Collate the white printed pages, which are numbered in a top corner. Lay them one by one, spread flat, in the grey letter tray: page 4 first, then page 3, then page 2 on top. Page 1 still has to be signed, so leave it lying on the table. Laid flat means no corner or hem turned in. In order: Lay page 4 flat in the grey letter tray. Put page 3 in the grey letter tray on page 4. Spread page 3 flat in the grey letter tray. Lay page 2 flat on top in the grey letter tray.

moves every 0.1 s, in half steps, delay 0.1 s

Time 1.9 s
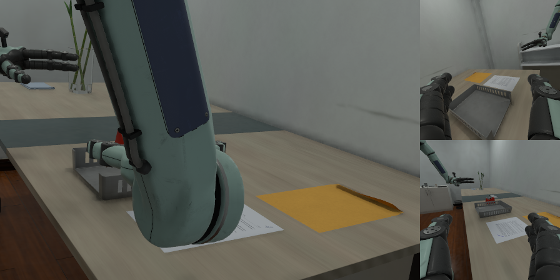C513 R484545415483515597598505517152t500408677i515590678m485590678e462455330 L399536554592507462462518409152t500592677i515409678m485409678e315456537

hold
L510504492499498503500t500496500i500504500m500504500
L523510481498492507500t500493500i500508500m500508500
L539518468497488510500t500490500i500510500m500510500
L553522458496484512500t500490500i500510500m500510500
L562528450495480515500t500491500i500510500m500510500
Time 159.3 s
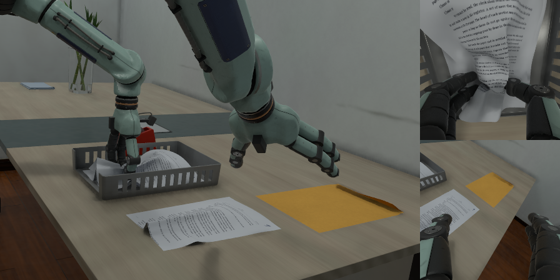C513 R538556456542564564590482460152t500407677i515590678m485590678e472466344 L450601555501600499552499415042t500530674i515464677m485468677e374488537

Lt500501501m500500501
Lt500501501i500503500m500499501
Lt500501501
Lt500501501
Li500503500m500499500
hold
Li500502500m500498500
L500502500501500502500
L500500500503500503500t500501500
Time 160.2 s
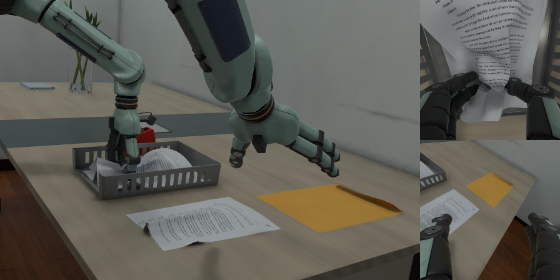C513 R538556456542564564590482460152t500407677i515590678m485590678e472466344 L450601555501600499552499415045t500533676i515464678m485467677e375488536

Lt500507501i500496501m500493501
Lt500519501i500485501m500483501
Lt500525500i500477500m500477500
Lt500522499i500479499m500481499
Lt500516499i500484499m500488500
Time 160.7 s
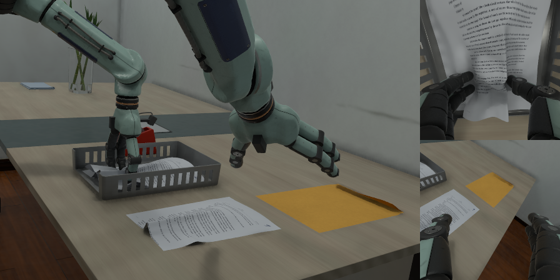C513 R538556456542564564590482460152t500407677i515590678m485590678e472466344 L450601555500600500552500415075t500550677i515452679m485452679e375488536

Lt500511499i500490499m500495500
Li500498500
Li500502500
Lt500501500i500503500
Lt500499500
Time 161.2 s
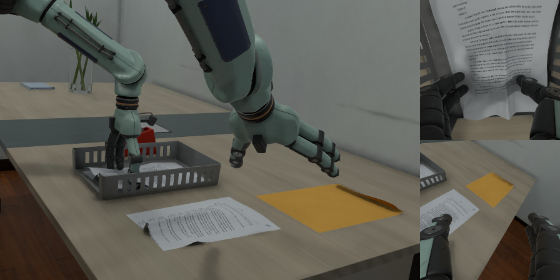C513 R538556456542564564590482460152t500407677i515590678m485590678e472466344 L450601555499600500552500415104t500567676i515438678m485441678e375488536

Lt500497501m500501500
Lt500492501i500504501m500504500
Lt500487501i500507501m500507500
Lt500487500i500509500m500508500
Lt500492500i500506500
Lt500497500
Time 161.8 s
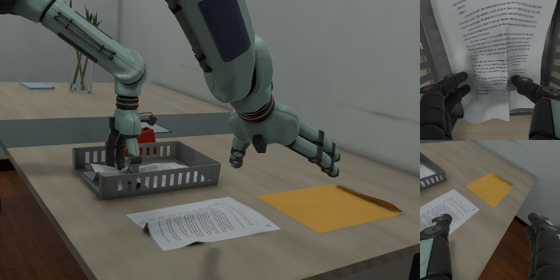C513 R538556456542564564590482460152t500407677i515590678m485590678e472466344 L450601555499600500552500415086t500554677i515446678m485447678e375488536

Lt500497500i500504500m500505500
Lm500504500
hold
Li500502500m500502500
Li500502500
hold
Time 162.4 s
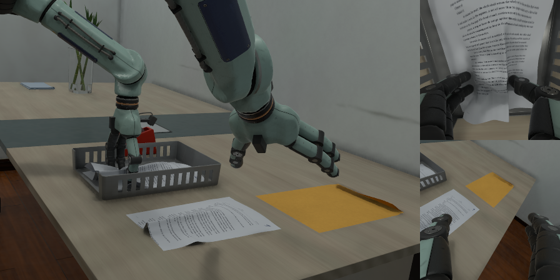C513 R538556456542564564590482460152t500407677i515590678m485590678e472466344 L450601555499600500552500415075t500550677i515452678m485453678e375488536

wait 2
L500498500
L499494498t500504500i500495500m500495500
L501492497t500514500i500485500m500484500
L501490497499500498500t500521500i500479500m500478500
L502492499i500483500m500482500
L500492500
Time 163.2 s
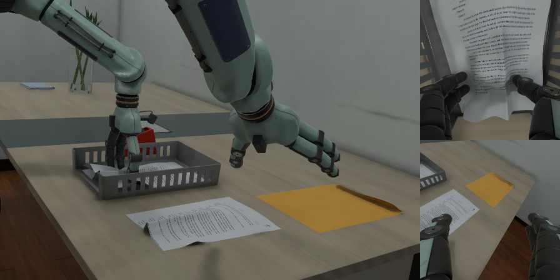C513 R538556456542564564590482460152t500407677i515590678m485590678e472466344 L450599555500600500552500415101t500563677i515439679m485440679e375487536

L501492497
L501492497
L500492500t500501500
hold
hold
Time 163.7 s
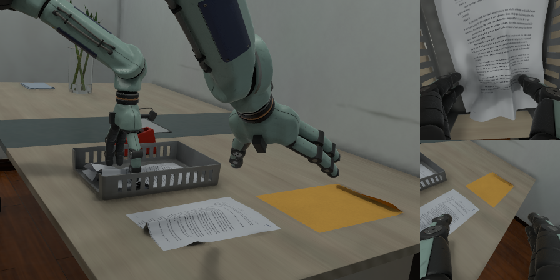C513 R538556456542564564590482460152t500407677i515590678m485590678e472466344 L450597554500600500552500415119t500571677i515430679m485430679e374485536

L500498500
hold
hold
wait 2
L500494500
L500488500
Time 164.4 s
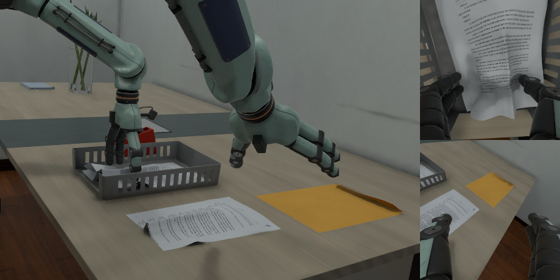C513 R538556456542564564590482460152t500407677i515590678m485590678e472466344 L450597554500600500552500415119t500572677i515430679m485430679e374485536

L500478500
L500470500
L500460500
L500452500
L500448500
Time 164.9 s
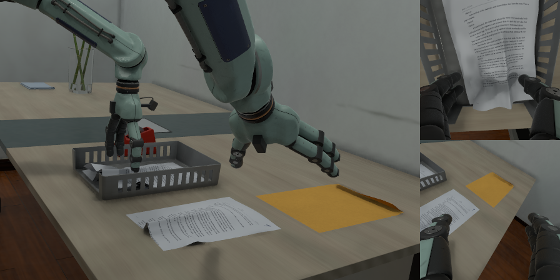C513 R538556456542564564590482460152t500407677i515590678m485590678e472466344 L450587555500600500552500415119t500572677i515430679m485430679e372479535

L499452498
L500460500
L500472500
L500486500
hold
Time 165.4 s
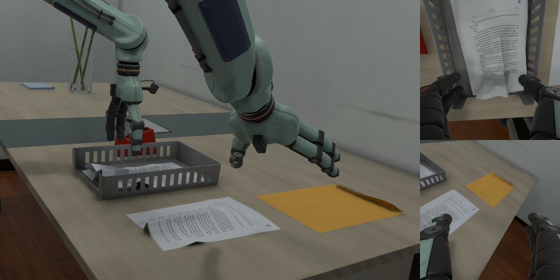C513 R538556456542564564590482460152t500407677i515590678m485590678e472466344 L450578555500600500552500415119t500572677i515430679m485430679e371475534

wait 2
L500500500
Lt500496500i500502500m500502500
Lt500493500i500505500m500506500
L497502499t500490500i500509500m500509500
L496502495t500491500i500511500m500510500
L496502495t500493500i500511500m500511500
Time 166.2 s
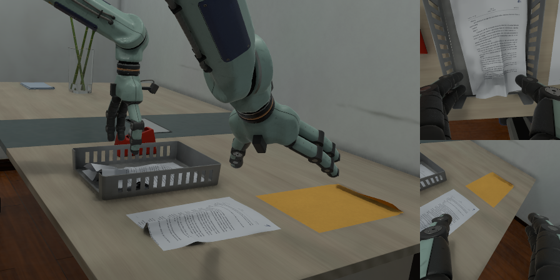C513 R538556456542564564590482460152t500407677i515590678m485590678e472466344 L450579554500600500552500415104t500564677i515436679m485437678e371474534

L495502493t500495500i500510500m500511500
L493504492t500495500i500511500m500511500
L493506492t500494500i500511500m500511500
L493506492501500502500t500493500i500511500m500511500
L492506490t500492500i500511500m500511500
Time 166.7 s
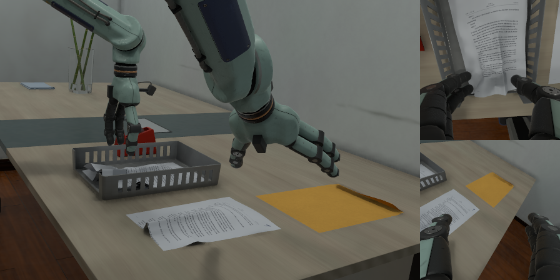C513 R538556456542564564590482460152t500407677i515590678m485590678e472466344 L448580552500600500552500415076t500553677i515455679m485455679e370473534

L491506488t500491500i500512500m500511500
L489506489t500490500i500506500m500506500
L489506487t500489500i500505500m500505500
L491506488t500499499i500502499m500502499
L491508488t500493498i500508498m500508498
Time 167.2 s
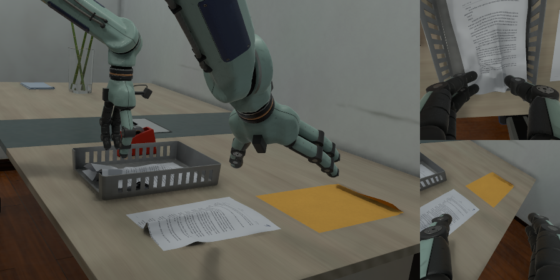C513 R538556456542564564590482460152t500407677i515590678m485590678e472466344 L446581549499600500552500415053t500540677i515465679m485465679e369472534

L489508489503498501500t500498500i500501500m500501500
L489506489t500496500
L493504488t500497500i500501500m500501500
L491506488t500489498i500508498m500507498
L490506491t500498500i500499500m500498500
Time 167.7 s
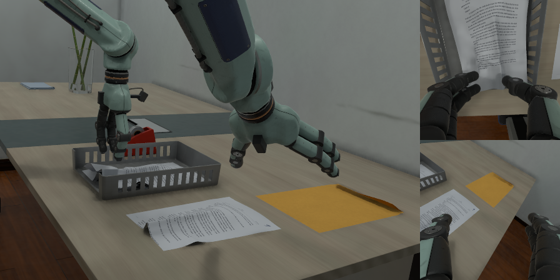C513 R538556456542564564590482460152t500407677i515590678m485590678e472466344 L443584546499600501553502415041t500533676i515470677m485470677e368470534

L493506492m500496501
L495504491
L495504491t500502501
L493504494
hold
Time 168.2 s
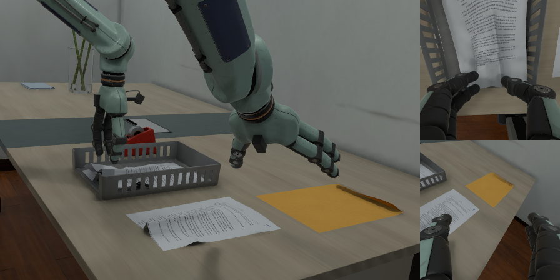C513 R538556456542564564590482460152t500407677i515590678m485590678e472466344 L442585544499600501553502415045t500535677i515467678m485467678e367469534

L497502499
L499506498
L499512498
L499518498
L498520501
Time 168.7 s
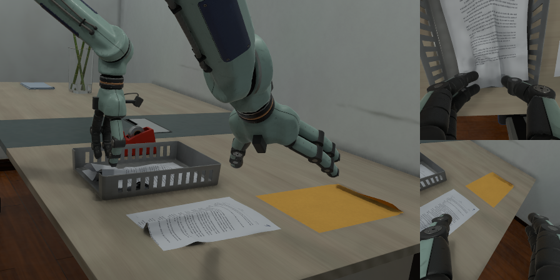C513 R538556456542564564590482460152t500407677i515590678m485590678e472466344 L441587543499600501553502415046t500535677i515467678m485467678e367470534

L497518503
L495514508
L494514511
L491514514
L491516514
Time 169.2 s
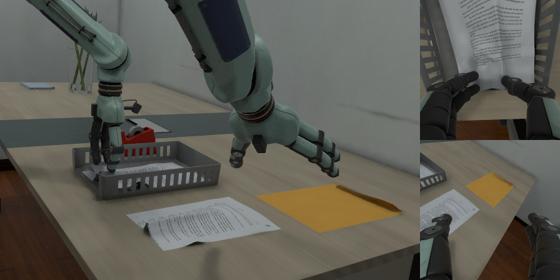C513 R538556456542564564590482460152t500407677i515590678m485590678e472466344 L440592546499600501553502415046t500535677i515467678m485467678e367473536

L491518514
L492522512
L494522511
L495522508
L498522505
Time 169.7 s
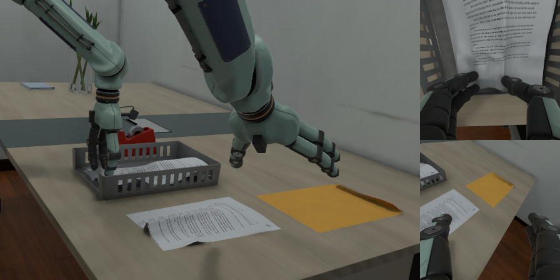C513 R538556456542564564590482460152t500407677i515590678m485590678e472466344 L438597549499600501553502415046t500535677i515467678m485467678e367476537

L499520503
L499516503
L497512503
L498510501
hold
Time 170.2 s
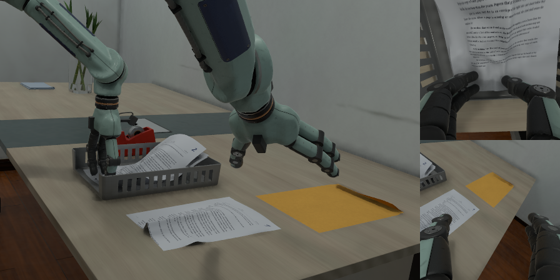C513 R538556456542564564590482460152t500407677i515590678m485590678e472466344 L438601550499600501553501415047t500535677i515467678m485466678e367479538

L498508501
L498508501m500501499
hold
hold
hold
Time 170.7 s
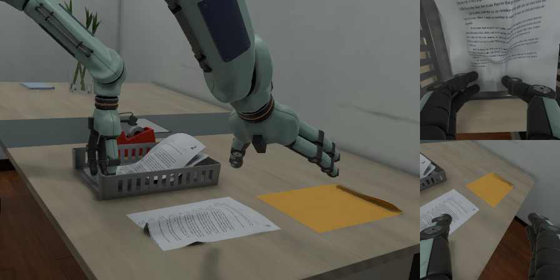C513 R538556456542564564590482460152t500407677i515590678m485590678e472466344 L438601550500600501553501415046t500535677i515467678m485467678e367479538

hold
Lt500499500m500500501
hold
hold
hold
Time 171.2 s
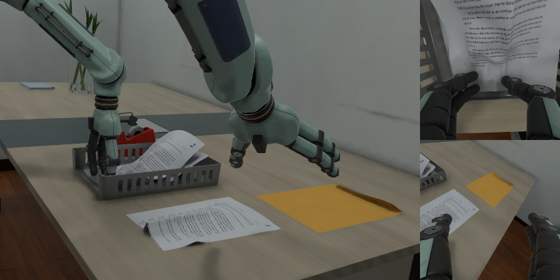C513 R538556456542564564590482460152t500407677i515590678m485590678e472466344 L438601550500600501553501415046t500535677i515466678m485467678e367479538

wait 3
Lm500499500
hold
hold
L498504501
L498498501
L500490500
L499482498
L499474498
L500468500
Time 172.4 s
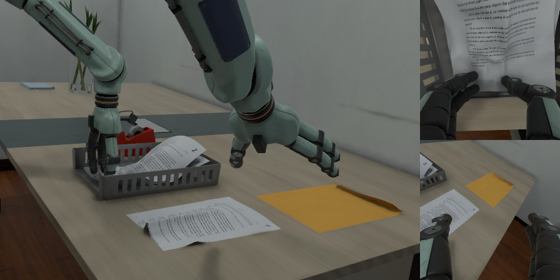C513 R538556456542564564590482460152t500407677i515590678m485590678e472466344 L438599549499600501553501415046t500535677i515466678m485466678e366478538

L503462501
L508460503t500501500
L517460511
L525464516
L537472524
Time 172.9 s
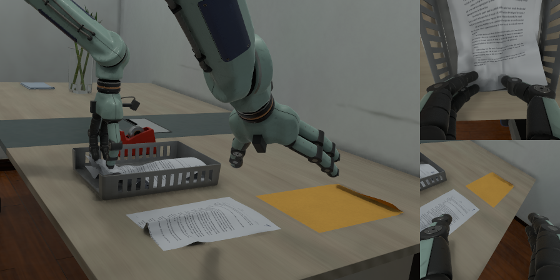C513 R538556456542564564590482460152t500407677i515590678m485590678e472466344 L439589551499600501553502415046t500535677i515466678m485466678e365473536

L543480528
L545490528
L542494525
L525498516
hold
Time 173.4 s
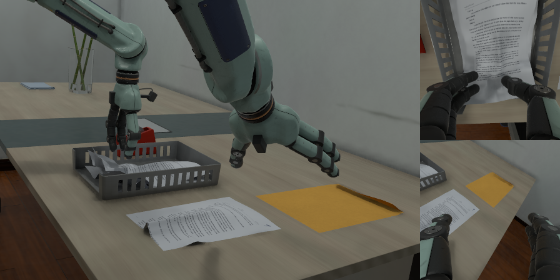C513 R538556456542564564590482460152t500407677i515590678m485590678e472466344 L450584557499600501553501415047t500535677i515466678m485466678e373479535

hold
hold
hold
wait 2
L501500502
hold
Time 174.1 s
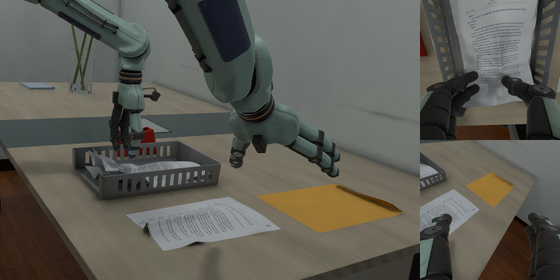C513 R538556456542564564590482460152t500407677i515590678m485590678e472466344 L451584558499600501553502415047t500535677i515466678m485466678e373479534

hold
hold
L501498497500484500500t500503500i500497500m500497500
L501494497500470500500t500507500i500493500m500494500
L503492497500466500500t500509500i500490500m500491500e500500500
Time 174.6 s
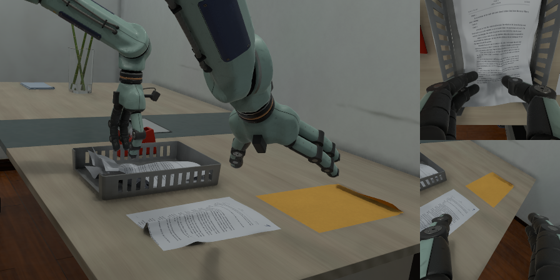C513 R538556456542564564590482460152t500407677i515590678m485590678e472466344 L451584558499600501559502419050t500537677i515465678m485465678e374479534

L502492499500466500500t500511500i500489500m500489500e499504503
L502494499500466500500t500511500i500489500m500488500e498502501
L503492497500464500500t500511500i500488500m500488500e500500500
L503492497500464500500t500508500
L501494497500466500500
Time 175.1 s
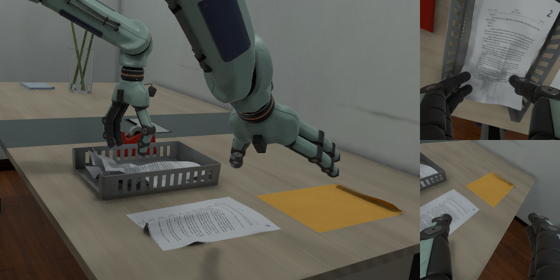C513 R538556456542564564590482460152t500407677i515590678m485590678e472466344 L452582557499600501584502446085t500554677i515447678m485447678e374479534

L503498497500466500500e500502500
L503498497500466500500e498510505
L502500499500466500500
L504500499500466500500
L505500496500466500500e502502499
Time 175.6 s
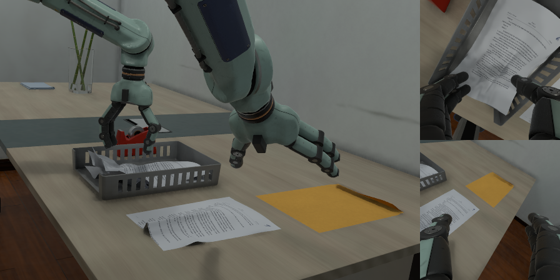C513 R538556456542564564590482460152t500407677i515590678m485590678e472466344 L453581557499600500597501475088t500556677i515446678m485446678e375479533

L503500497500466500500e500508504
L501500497500466500500
L501500497500466500500
L503498497500466500500e500502500
L503500497500466500500e496510506
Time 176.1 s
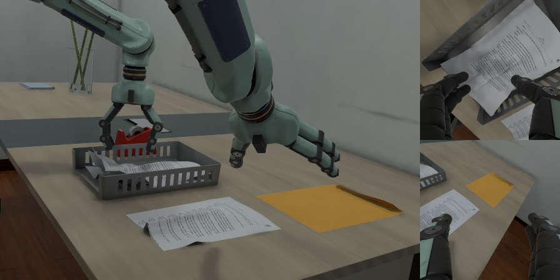C513 R538556456542564564590482460152t500407677i515590678m485590678e472466344 L454581556499600499600501507088t500556677i515446678m485446678e375479533

L501502497500466500500
L501500497500466500500
L503498497500466500500e502500499
L503500497500468500500e499506503
L502512499500480500500
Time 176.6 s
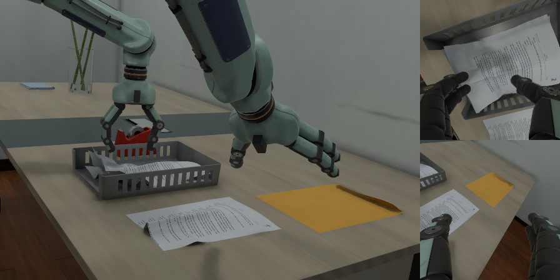C513 R538556456542564564590482460152t500407677i515590678m485590678e472466344 L454581555499600499593501535088t500556677i515446678m485446678e375480534

L500520500
L497524497
L494524496
L492524495
L489524494
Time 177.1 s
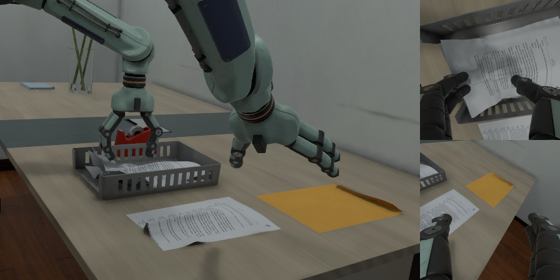C513 R538556456542564564590482460152t500407677i515590678m485590678e472466344 L453587554499600499591502541088t500556677i515446678m485446678e375483534

L491526493
L492526495
L494528496
L494528496
L497526497
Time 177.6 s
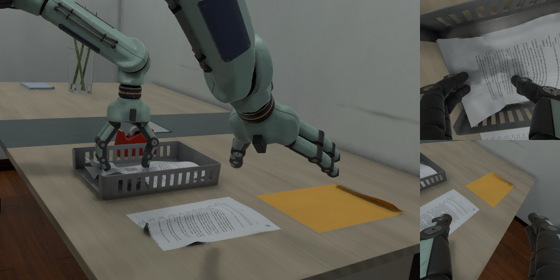C513 R538556456542564564590482460152t500407677i515590678m485590678e472466344 L451594553499600499591502541088t500556677i515446678m485446678e375485535

L497524499
L498522501
L498520501
L500516500
L500512500
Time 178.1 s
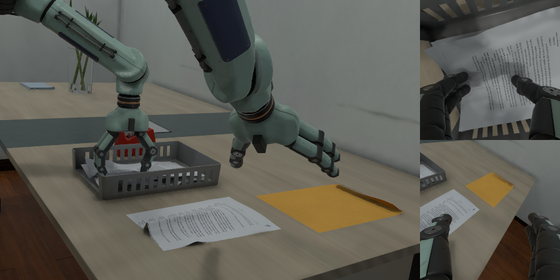C513 R538556456542564564590482460152t500407677i515590678m485590678e472466344 L451600553499600499591502541088t500556677i515445678m485445678e375488536

L500510500
L500508500
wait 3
L498502501
L498498501
L500490500
L500482500
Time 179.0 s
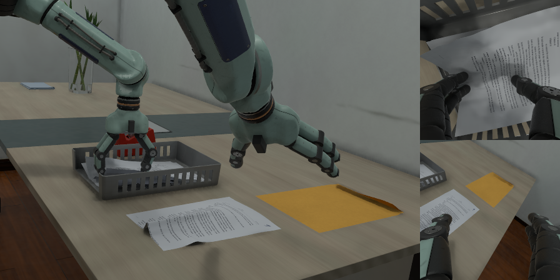C513 R538556456542564564590482460152t500407677i515590678m485590678e472466344 L451601553499600499591501541088t500556677i515445678m485445678e375488536

L500472500
L500466500
L500462500
L500458500e489480500
L500450500
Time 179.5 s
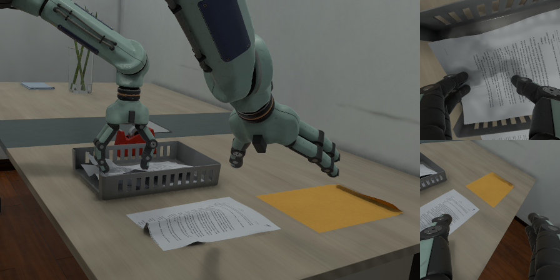C513 R538556456542564564590482460152t500407677i515590678m485590678e472466344 L451593553499600499591501541088t500556677i515445678m485445678e374484535

L500448500
L500452500
L500464500
L500480500
hold
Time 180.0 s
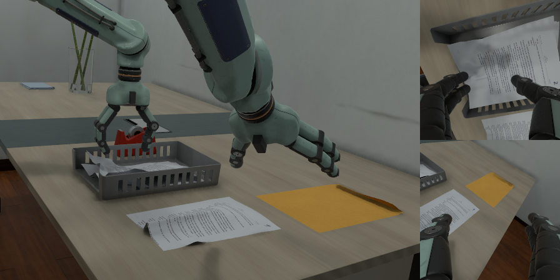C513 R538556456542564564590482460152t500407677i515590678m485590678e472466344 L451581553499600499591501541088t500556677i515445678m485445678e372477535

hold
L500500500
hold
hold
hold
L508502486
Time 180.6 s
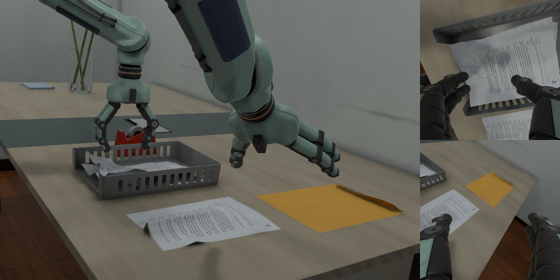C513 R538556456542564564590482460152t500407677i515590678m485590678e472466344 L451580553499600499591501541088t500556677i515445678m485445678e372477534

L514504471
L523512459
L523520455
L521530460
L516538468
